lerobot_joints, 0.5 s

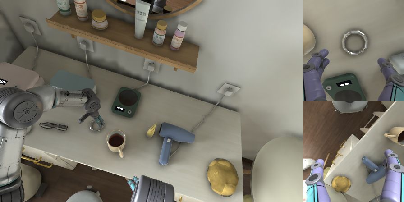R joints 147 -7 47 62 -19 -90 -46, 326 14 1060, 0 0 -100, 0 100 0, 83, tips 0 -50 96, 8 49 97, -8 49 97. L joints 145 37 -12 95 -30 -44 -79, 314 372 843, 0 -1 -100, -35 93 -1, 71, tips 0 42 96, 8 -41 97, -8 -41 97. Torso joints 236. Camera 277 43 1553, 38 36 -85, 85 -49 17
{"right_j1.pos": 147.4, "right_j2.pos": -7.4, "right_j3.pos": 46.9, "right_j4.pos": 61.5, "right_j5.pos": -18.6, "right_j6.pos": -90.3, "right_j7.pos": -45.7, "right_grip.pos": 100, "right_thumb_x.pos": 0.0, "right_thumb_y.pos": -49.8, "right_thumb_z.pos": 96.1, "right_index_x.pos": 7.6, "right_index_y.pos": 49.0, "right_index_z.pos": 96.9, "right_middle_x.pos": -7.6, "right_middle_y.pos": 49.0, "right_middle_z.pos": 96.9, "left_j1.pos": 145.3, "left_j2.pos": 36.8, "left_j3.pos": -12.4, "left_j4.pos": 95.3, "left_j5.pos": -30.3, "left_j6.pos": -43.9, "left_j7.pos": -79.5, "left_grip.pos": 86, "left_thumb_x.pos": 0.0, "left_thumb_y.pos": 41.9, "left_thumb_z.pos": 96.2, "left_index_x.pos": 7.6, "left_index_y.pos": -40.8, "left_index_z.pos": 96.8, "left_middle_x.pos": -7.6, "left_middle_y.pos": -40.8, "left_middle_z.pos": 96.8, "t1.pos": 236.3}

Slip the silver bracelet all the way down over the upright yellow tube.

{"right_j1.pos": 147.4, "right_j2.pos": -7.4, "right_j3.pos": 46.9, "right_j4.pos": 61.5, "right_j5.pos": -18.6, "right_j6.pos": -90.3, "right_j7.pos": -45.7, "right_grip.pos": 100, "right_thumb_x.pos": 0.0, "right_thumb_y.pos": -49.8, "right_thumb_z.pos": 96.1, "right_index_x.pos": 7.6, "right_index_y.pos": 49.0, "right_index_z.pos": 96.9, "right_middle_x.pos": -7.6, "right_middle_y.pos": 49.0, "right_middle_z.pos": 96.9, "left_j1.pos": 142.7, "left_j2.pos": 39.1, "left_j3.pos": -10.3, "left_j4.pos": 95.3, "left_j5.pos": -34.7, "left_j6.pos": -42.2, "left_j7.pos": -87.7, "left_grip.pos": 86, "left_thumb_x.pos": 0.0, "left_thumb_y.pos": 41.7, "left_thumb_z.pos": 96.0, "left_index_x.pos": 7.6, "left_index_y.pos": -41.3, "left_index_z.pos": 96.5, "left_middle_x.pos": -7.6, "left_middle_y.pos": -41.3, "left_middle_z.pos": 96.5, "t1.pos": 236.3}
